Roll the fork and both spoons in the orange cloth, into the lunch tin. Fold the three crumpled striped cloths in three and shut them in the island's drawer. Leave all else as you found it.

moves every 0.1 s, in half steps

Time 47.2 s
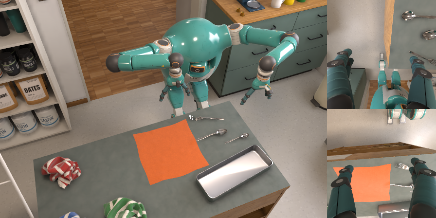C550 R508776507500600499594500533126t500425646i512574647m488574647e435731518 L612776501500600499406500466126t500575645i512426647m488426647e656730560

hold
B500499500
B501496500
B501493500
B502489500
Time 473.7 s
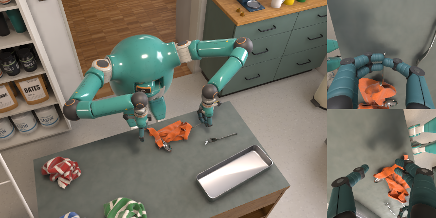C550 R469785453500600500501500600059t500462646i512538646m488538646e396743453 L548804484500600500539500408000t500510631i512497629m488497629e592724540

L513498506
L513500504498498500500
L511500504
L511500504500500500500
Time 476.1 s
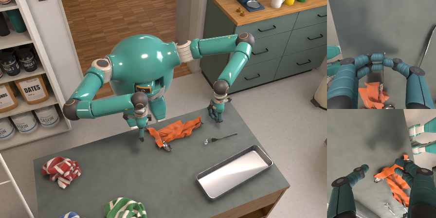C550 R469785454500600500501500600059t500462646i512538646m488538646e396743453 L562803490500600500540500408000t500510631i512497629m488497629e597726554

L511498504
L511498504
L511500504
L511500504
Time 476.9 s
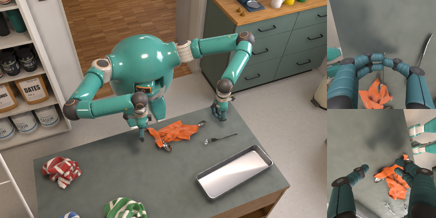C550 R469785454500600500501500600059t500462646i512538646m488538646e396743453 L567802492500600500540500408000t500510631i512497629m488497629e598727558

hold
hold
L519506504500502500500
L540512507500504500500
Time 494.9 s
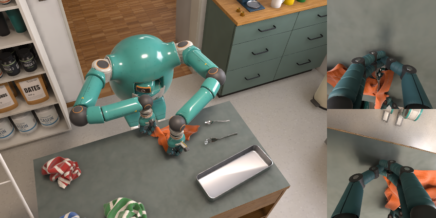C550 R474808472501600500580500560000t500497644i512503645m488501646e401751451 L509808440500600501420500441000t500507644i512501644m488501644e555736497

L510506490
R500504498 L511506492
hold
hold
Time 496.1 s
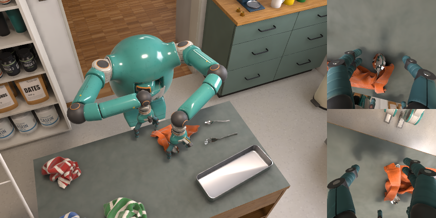C550 R471800470500600500575500567104t500438646i512559648m488559648e399747452 L511800440500600499427500431098t500559646i512445648m488444648e556732499

R468472484500474500500t500496499 L500470522500468500500i500492498
R466474480500474500500 L501474524500466500500
R464478481502474500500 L497480527500466500500
R464486481500474498500 L495488525500468500500
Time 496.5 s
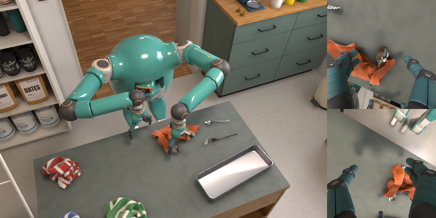C550 R463794466500600500560500580110t500436646i512563647m488562647e391745454 L511795446500600499447499415104t500561646i512440647m488440646e559727502

R468492480499472494500 L494494524502470500500
R469494477498470492500 L494500522502472500500
R469494477498470492500 L492500522500472500500
R469496477498470492500 L492500522500472500500
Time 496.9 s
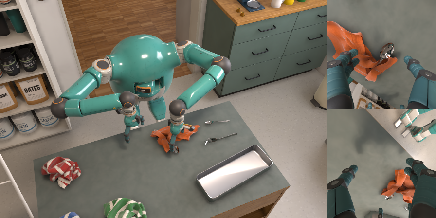C550 R457793461506600500540498591110t500436646i512563647m488562647e380745458 L509794451501600499467499406104t500561646i512440647m488440646e560724504

R471496477498468490500 L492500524500472502500e502484508
R471498475498468490500 L490502524500472502500
R471498475500468490500e454492527 L490500524500472500500
R470496473500470490500e460492526 L490500522500472500500
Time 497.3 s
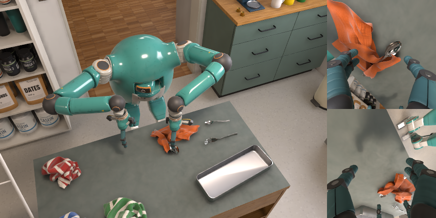C550 R450792456513599502517496598110t500436646i512563647m488562647e370745463 L507794456500600499488499401104t500561646i512440647m488440646e561721506

R470496471498470490500 L490500522500472500500
R472498471498468492500 L488500525502472500500
R472498471498468492500 L488500525502472500500
R472500469498468490500 L488502525500470500500
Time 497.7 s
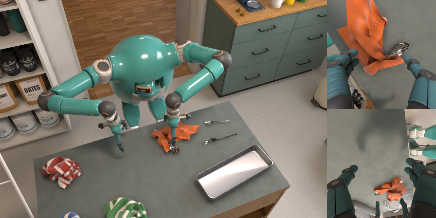C550 R444792450519598505493497600110t500436646i512563647m488562647e363745468 L505794461500600499510499400104t500561646i512440647m488440646e561719507

R471500467498470490500 L487500525500470500500
R473500466498470490500 L485500525500472500500
R475500468498470490500 L486500523500474500500
R484500481499482494500 L491500516500484500500
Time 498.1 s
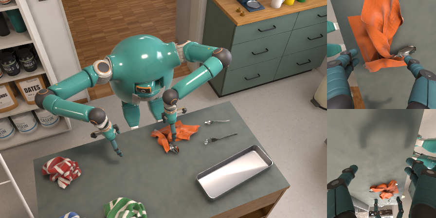C550 R439792443524597508471499596110t500436646i512563647m488562647e359746471 L501794466501600499530499405104t500561646i512440647m488440646e560716508

hold
hold
hold
R500500500 L498518502502500502500t500494500i500505500m500506500
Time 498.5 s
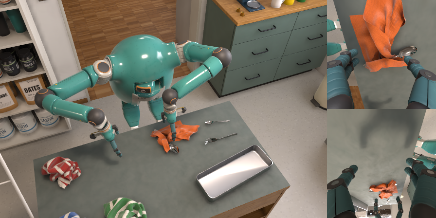C550 R439792443524597509471499596110t500436646i512563647m488562647e358746472 L501795467500600499530499405104t500561646i512440647m488440646e560716508

L495534507502498502500
L496540509i500505500e492510489
L496540509500498500500t500500501i500501500m500501500
L496540509500498500500t500496501i500504501m500504501
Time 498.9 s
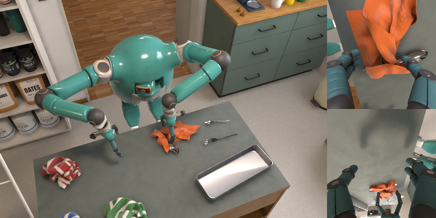C550 R439792443524597508471499596110t500436646i512563647m488562647e358745472 L500804468500600500532500405095t500556646i512444647m488445646e559718506

L496538509500498502500t500502500i500501500m500502500
L497524507t500496500i500505500m500505500
Lt500500499i500500499m500499500
Li500499500
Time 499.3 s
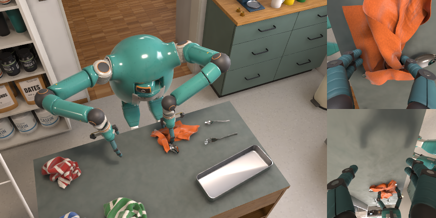C550 R439792443524597509471499596110t500436646i512563647m488562647e358745472 L500808470499600500532500405089t500554646i512448647m488448647e559720505

Li500498500
Lt500497500i500505500m500504500
Lt500495500i500505500
Lt500495500i500505500
Li500505500m500505500
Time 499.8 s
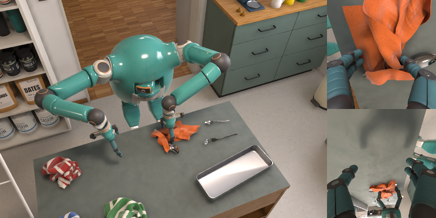C550 R439792443524597509471499596110t500436646i512563647m488562647e358745472 L500808470499600500532500405083t500551646i512451647m488451647e559720505

Lt500498500i500505500m500505500
Lt500498500i500505500m500505500
Lt500497500i500505500m500505500
Lt500497500i500505500m500505500
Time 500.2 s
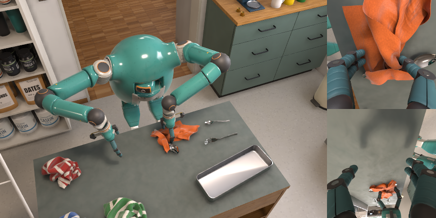C550 R439792443524597509471499596110t500436646i512563647m488562647e358745472 L500808470499600500532500405075t500548646i512456647m488456647e559720505

Lt500496500i500505500m500505500
Lt500496500i500505500m500505500
Lt500496500i500505500m500505500
Lt500495500i500505500m500505500
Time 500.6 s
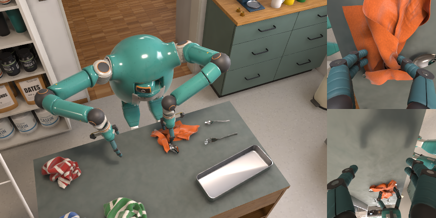C550 R439792443524597509471499596110t500436646i512563647m488562647e358745472 L500808470499600500532500405066t500544646i512462647m488462647e559720505

Lt500495500i500505500m500505500
Lt500495500i500505500m500505500
Lt500495500i500505500m500505500
Lt500495500i500505500m500505500
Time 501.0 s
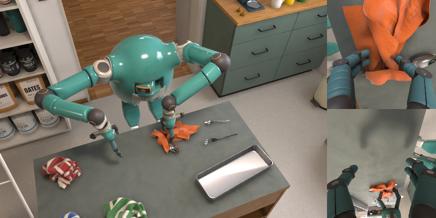C550 R439792443524597509471499596110t500436646i512563647m488562647e358745472 L500808470499600500532500405055t500539646i512467647m488467647e559720505

Lt500495500i500505500m500505500
Lt500495500i500505500m500505500
Lt500495500i500505500m500506500
Lt500495500i500505500m500505500
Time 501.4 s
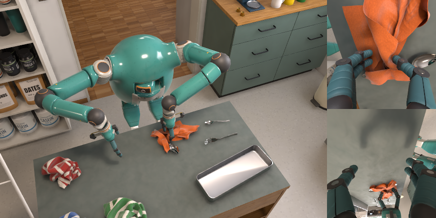C550 R439792443524597509471499596110t500436646i512563647m488562647e358745472 L500808470499600500532500405043t500533646i512473647m488473647e559720505

Lt500495500i500505500m500505500
Lt500495500i500505500m500506500
Lt500495500i500505500m500506500
Lt500494500i500505500m500506500
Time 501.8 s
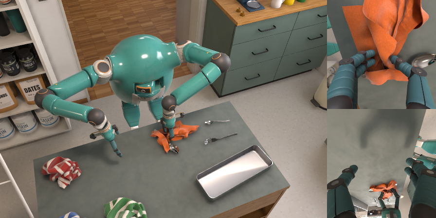C550 R439792443524597509471499596110t500436646i512563647m488562647e358745472 L500808469499600500532500405031t500527646i512479647m488480647e559720505

Lt500494500i500505500m500506500
Lt500494500i500505500m500506500
L500500500t500494500i500505500m500506500
Lt500494500i500505500m500506500
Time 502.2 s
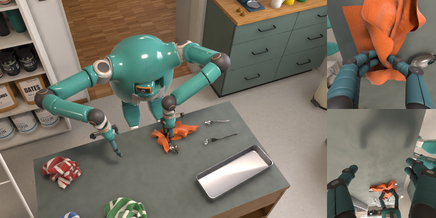C550 R439792443524597509471499596110t500436646i512563647m488562647e358745472 L500808469499600500532500405020t500522646i512484647m488486647e559720505

Lt500494500i500505500m500506500
Lt500493500i500505500m500506500
Lt500493499i500505500m500507499
Lt500493499i500506500m500507499
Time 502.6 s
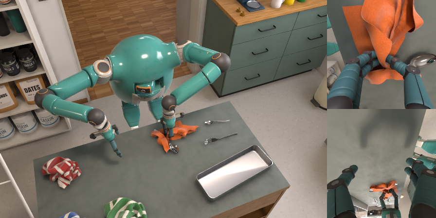C550 R439792443524597508471499596110t500436646i512563647m488562647e358745472 L500807469499600500532500405010t500517647i512490647m488491648e559720505

Lt500492499i500506500m500507499
Lt500498499i500506500m500507499
Li500506500m500507499
Lt500496499i500502499m500504498
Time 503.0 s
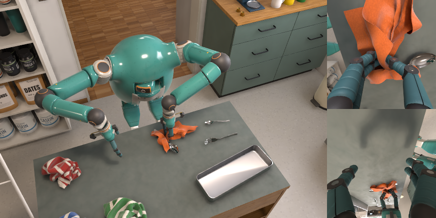C550 R439792443524597509471499596110t500436646i512563647m488562647e358745472 L499807470499600500532500405003t500515646i512495647m488494648e559720505

Lt500483493i500510494m500512493
Lt500471485i500518489m500521488
Lt500465477i500525484m500528483
Lt500466478
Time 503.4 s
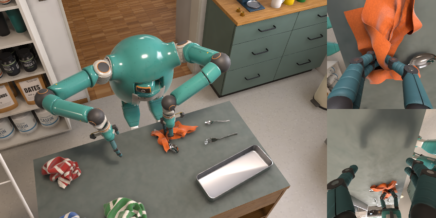C550 R439792443524597508471499596110t500436646i512563647m488562647e358745472 L499807470499600500532501405000t500512646i512496646m488495647e559720505

Lm500527484
Li500525485
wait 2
L500500498
L499496496
L499492494
L497490494
